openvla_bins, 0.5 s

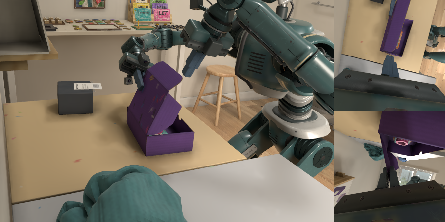R -70 -71 1033, 21 67 -71, 80 30 52, 6. L 51 -97 859, -42 71 56, 86 13 49, 0. Base. Camera 1275, 7 -92 -39

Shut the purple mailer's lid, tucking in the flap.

128 128 128 128 129 127 0 112 191 136 144 141 140 0 128 128 128
